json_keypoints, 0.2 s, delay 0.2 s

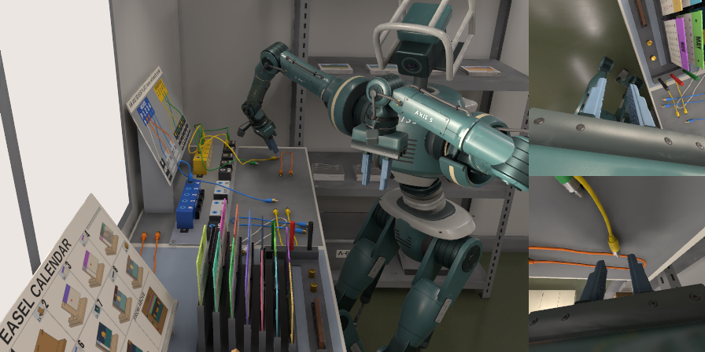R 19 -695 51, -46 6 -89, -10 -99 -1, 32. L 331 165 322, 0 1 -100, 34 -94 -1, 32. Base. Camera 1121 914 807, -50 -76 -41, -84 54 2
{"right": {"points": [74.8, -701.6, 157.4, 22.0, -669.3, 51.4, 16.7, -720.6, 51.0]}, "left": {"points": [331.2, 164.2, 441.6, 340.3, 140.6, 321.4, 322.4, 189.2, 321.7]}, "base": [0.0, 0.0, 0.000]}

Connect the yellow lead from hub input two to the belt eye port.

{"right": {"points": [74.8, -701.3, 125.0, 21.8, -669.4, 18.9, 17.0, -720.8, 18.5]}}
